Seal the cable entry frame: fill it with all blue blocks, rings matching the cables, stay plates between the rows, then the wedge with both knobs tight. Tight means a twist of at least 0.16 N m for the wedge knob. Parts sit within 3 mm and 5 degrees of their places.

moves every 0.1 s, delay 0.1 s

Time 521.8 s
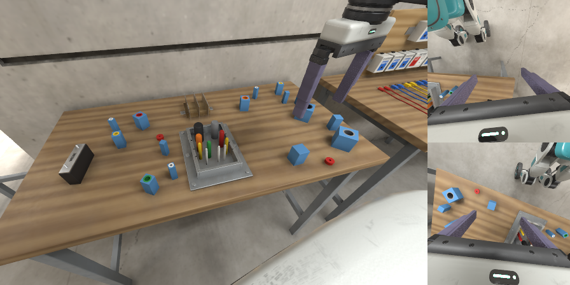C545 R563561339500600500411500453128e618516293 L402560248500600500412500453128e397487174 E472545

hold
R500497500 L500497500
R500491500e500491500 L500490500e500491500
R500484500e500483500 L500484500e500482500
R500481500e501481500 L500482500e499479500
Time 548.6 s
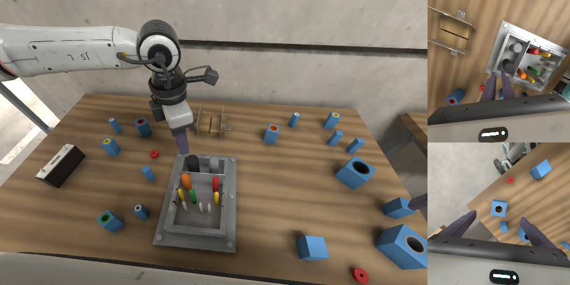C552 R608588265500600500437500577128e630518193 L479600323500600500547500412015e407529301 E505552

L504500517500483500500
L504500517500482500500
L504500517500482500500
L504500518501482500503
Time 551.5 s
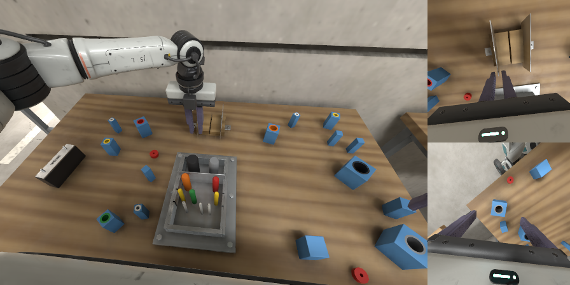C552 R608588265500600500437500577128e630518193 L485613349500600500600500492018e424536307 E505552

hold
L499497500
L499484500500501500500
L499470500500503500500
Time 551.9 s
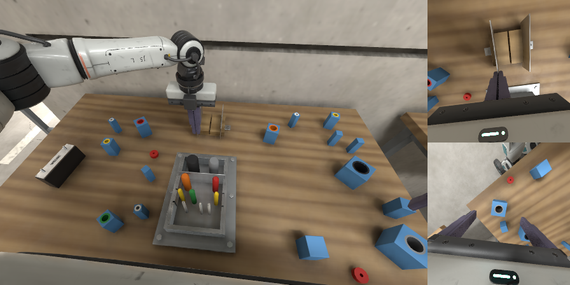C552 R608588264500600500437500577128e630518193 L485612349500600500600500491002e423535307 E505552

L498468496500509500500
L498474491500516500500
L498480485500519500500e491488497
L497484482501519500500e488489496
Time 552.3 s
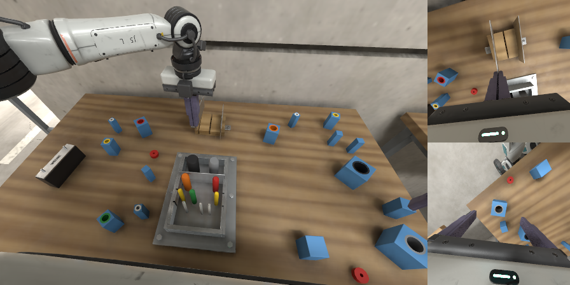C552 R608588265500600500437500577128e630518193 L485601347500600500598499478002e422530306 E505552

L495489479501519500500e485493495
L495491477500519500500e486494495
L495492476499519500500
L495493477500519500500
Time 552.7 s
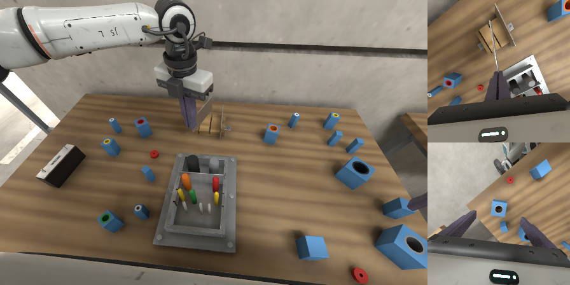C552 R608588265500600500437500577128e630518193 L483595337500600500585500448002e414527303 E505552

L495495477500519500500
L496496476500519500500
L496497476500519500500
L495497476500519500500
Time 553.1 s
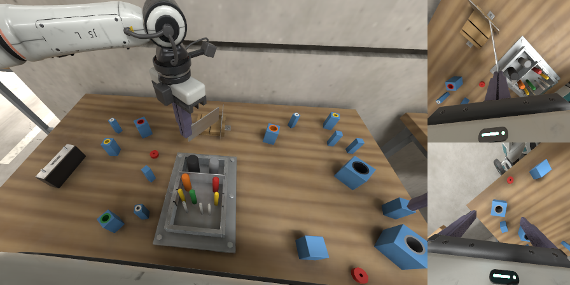C552 R608588265500600500437500577128e630518193 L481594328500600500569500428002e410526302 E505552

L495497475499519500500
L495498475499519500500
L495498476500519500500
L495499476500519500500
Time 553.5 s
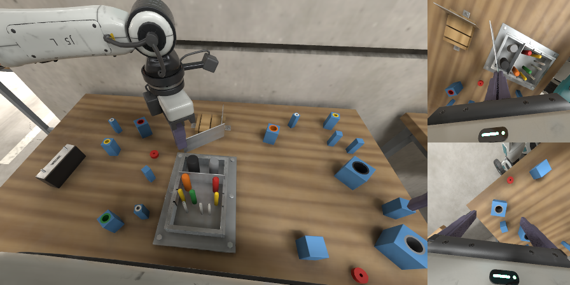C552 R608588265500600500437500577128e630518193 L478593316500600500542500409002e404526299 E505552

L495499476500519500500
L495500476500519500500
L495499476500519500500
L495499476499518500500
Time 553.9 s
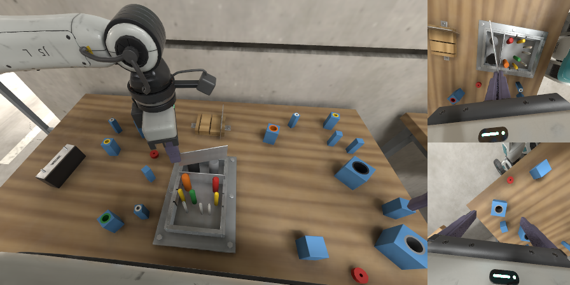C552 R608588265500600500437500577128e630518193 L476592305500600501514501401002e401526297 E505552

L496500479499515500500e493497496
L497500484500512500500
L498499491500507500500
hold
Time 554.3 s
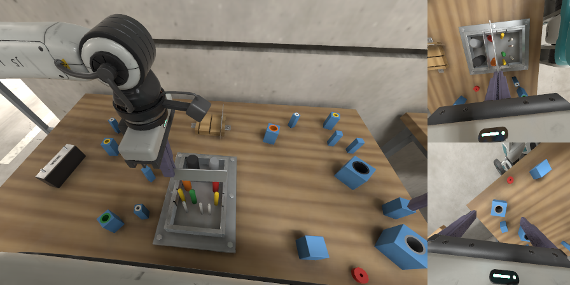C552 R608588265500600500437500577128e630518193 L474592297500600501492501400002e399525296 E505552

L500500500
hold
L501501500
L500508499
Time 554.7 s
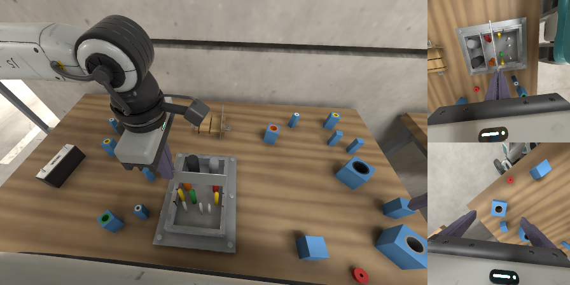C552 R608588265500600500437500577128e630518193 L474592297500600500492500400002e399526296 E505552

L500516499500501501500
L500520499
L501520500500500501500
L501515500
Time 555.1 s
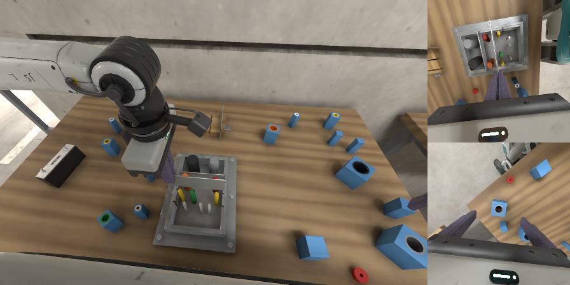C552 R608588265500600500437500577128e630518193 L474598297498600500491500400002e400528297 E505552

L500509500
L500504501
L500502503
L502501502500500499500
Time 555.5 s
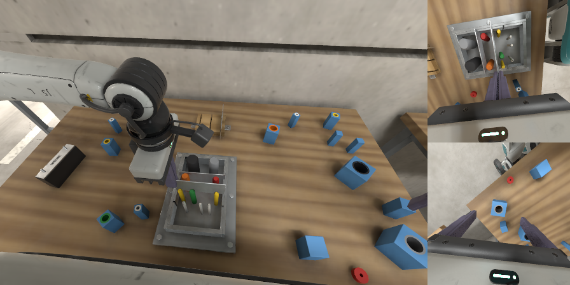C552 R608588265500600500437500577128e630518193 L474603297498600500491500400002e401531298 E505552

L503501500500500498500
L503501499
L502502498500500497500
L502502499
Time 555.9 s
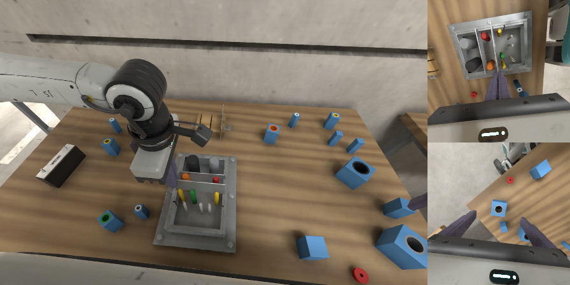C552 R608588265500600500437500577128e630518193 L475604297498600500491500400002e401531298 E505552

L502501501
L502502501
L501503500
hold
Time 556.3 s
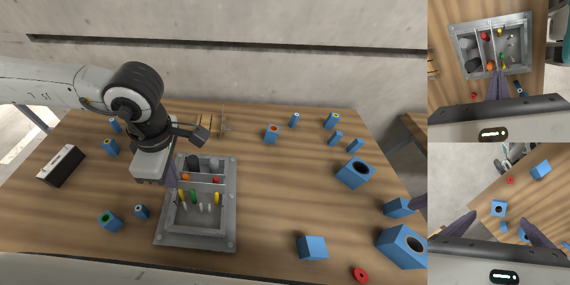C552 R608588265500600500437500577128e630518193 L474605297500600500491500400002e400532297 E505552

L501500499
hold
hold
L501507500
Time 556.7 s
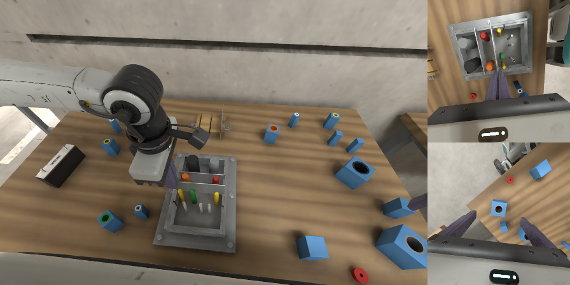C552 R608588265500600500437500577128e630518193 L474605297500600500491500400002e399533297 E505552

L501515500
L501517500
L501514500500500500510
L501508500
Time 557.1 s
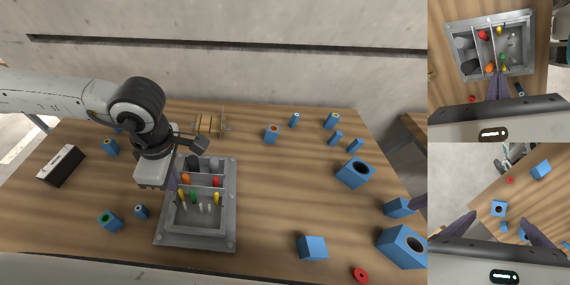C552 R608588265500600500437500577128e630518193 L474611297500600500491500400002e400536297 E505552

hold
hold
R500503500500500500460 L500498499
R500517500500500500460 L500484500
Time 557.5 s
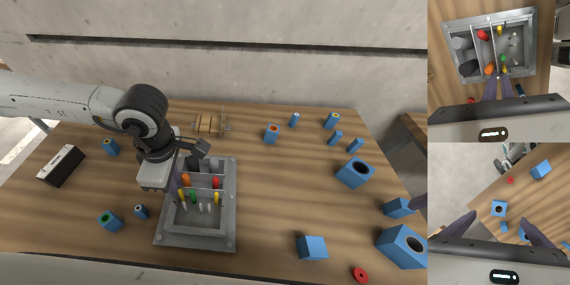C552 R608588265500600500437500577128e630518193 L475612297500600500491500400012e400536297 E505552

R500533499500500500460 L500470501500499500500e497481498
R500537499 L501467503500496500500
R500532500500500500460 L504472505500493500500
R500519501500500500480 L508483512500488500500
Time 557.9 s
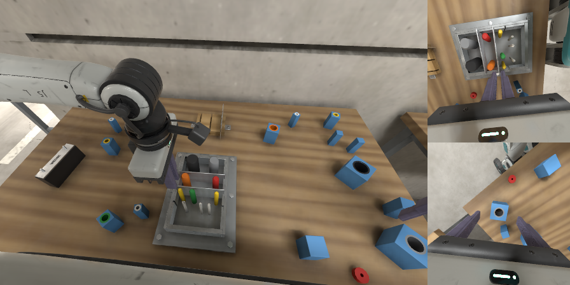C552 R608599264500600500437500577096e631518194 L475602298501600500494500400012e399530297 E505552

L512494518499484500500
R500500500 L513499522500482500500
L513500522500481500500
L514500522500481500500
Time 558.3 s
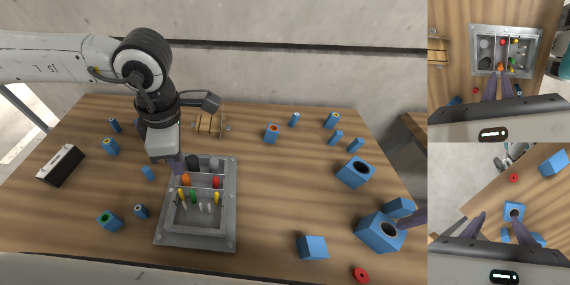C552 R608604264500600500437500577076e631519195 L480597306500600500519500402012e406528300 E505552

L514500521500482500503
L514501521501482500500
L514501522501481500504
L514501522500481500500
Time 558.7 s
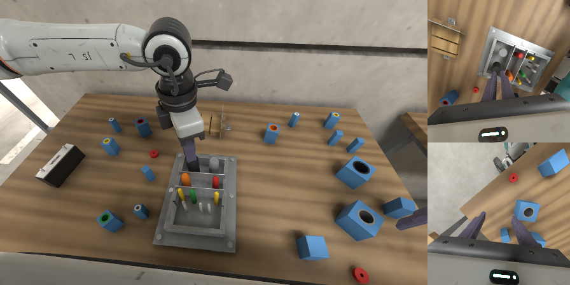C552 R608604264500600500437500577076e631519195 L485597314500600500543500410013e411528302 E505552

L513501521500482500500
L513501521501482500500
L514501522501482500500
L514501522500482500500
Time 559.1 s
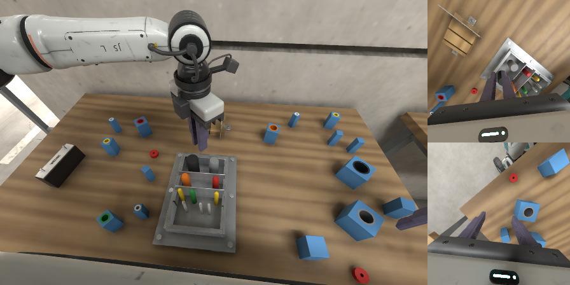C552 R608604264500600500437500577076e631519195 L492598325500600500569500428016e421528306 E505552

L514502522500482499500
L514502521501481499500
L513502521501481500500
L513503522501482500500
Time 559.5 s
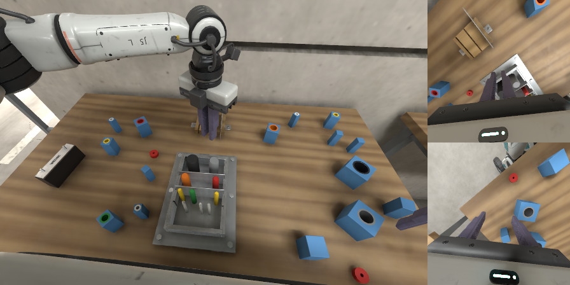C552 R608604264500600500437500577076e631519195 L497598333500600499585499447016e427529307 E505552

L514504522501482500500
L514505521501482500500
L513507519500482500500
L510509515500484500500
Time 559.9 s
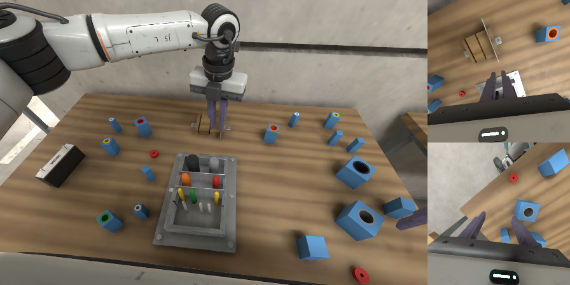C552 R608604264500600500437500577076e631519195 L504600343500600500597500476016e439531308 E505552

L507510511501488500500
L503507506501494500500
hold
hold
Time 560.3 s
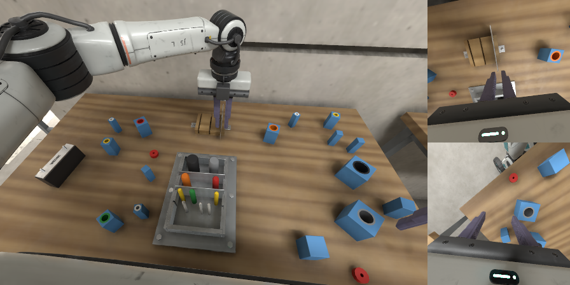C552 R608604264500600500437500577076e631519195 L506604347500600500600500490016e442532308 E505552

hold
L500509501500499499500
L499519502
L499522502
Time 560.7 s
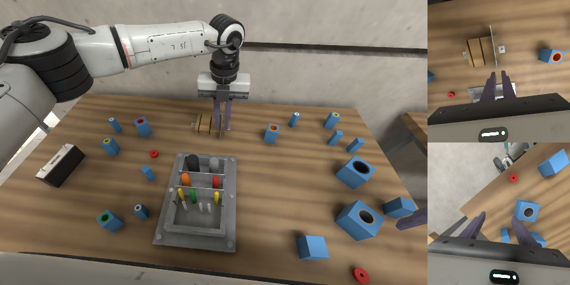C552 R608604264500600500437500577076e631519195 L506608348501600500600499491016e442535309 E505551

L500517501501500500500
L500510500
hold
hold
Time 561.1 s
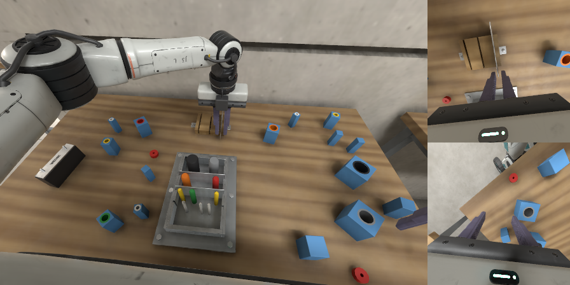C552 R608604264500600500437500577076e631519195 L506613348501600501600500491016e442537309 E505552

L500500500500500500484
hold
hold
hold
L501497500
